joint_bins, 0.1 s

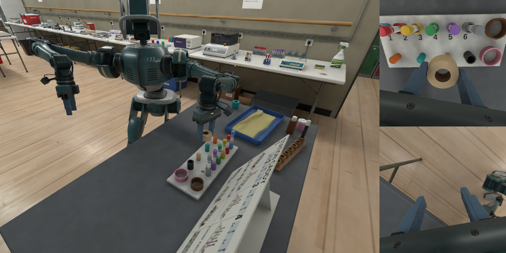R joints 127 57 -117 117 -79 79 -54, 428 -243 914, 18 0 -98, -92 -35 -17, 60. L joints 81 56 -65 82 82 -107 70, 509 377 889, 0 0 -100, 73 -69 0, 49. Torso joints 257. Base. Camera 1140 371 1333, -83 -8 -55, -10 99 1

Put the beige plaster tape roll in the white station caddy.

128 128 128 128 128 128 128 139 126 127 128 129 128 130 135 110 128 128 128 128
